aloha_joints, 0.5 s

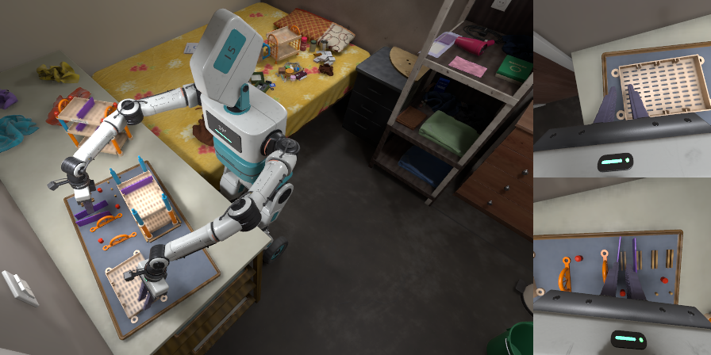R joints 92 22 -101 44 -89 76 42, 676 -271 94, 18 -7 -98, -34 -94 1, 17. L joints 97 21 -124 57 -81 43 32, 720 205 66, 47 -5 -88, -10 -99 0, 27. Torso joints 349. Base. Camera 650 701 1218, -44 -41 -80, -70 71 3
[1.697, 0.368, -2.170, 0.991, -1.412, 0.752, 0.559, 0.21, 1.598, 0.388, -1.767, 0.761, -1.551, 1.321, 0.729, 0.13, 0.349, 0.000, 0.000, 0.000]

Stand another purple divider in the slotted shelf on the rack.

[1.696, 0.368, -2.170, 0.990, -1.411, 0.752, 0.557, 0.21, 1.563, 0.340, -1.763, 0.684, -1.557, 1.278, 0.690, 0.13, 0.349, 0.000, 0.000, 0.000]
